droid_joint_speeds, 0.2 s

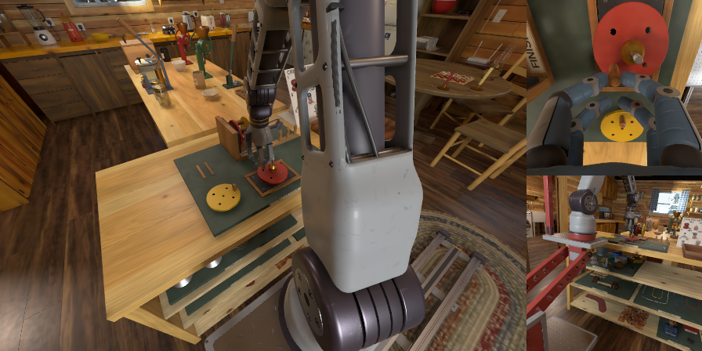R joints 18 24 118 1 36 161, 735 -148 935, 2 0 -100, -100 0 -2, 13, tips 18 -14 147, 18 15 147, -18 12 146, -18 -11 146. Torso joints 410. Base. Head -34 44. Camera 279 144 1385, 59 -40 -70, -56 -83 0

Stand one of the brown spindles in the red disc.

[0.00, 0.05, 0.02, 0.00, -0.07, 0.00, 0.92, 0.000, 0.000, 0.000, 0.000, 0.005, 0.005, 0.000, 0.000, 0.000, 0.000, 0.005, 0.005, 0.000, 0.000, 0.000, 0.00, 0.00, 0.00]
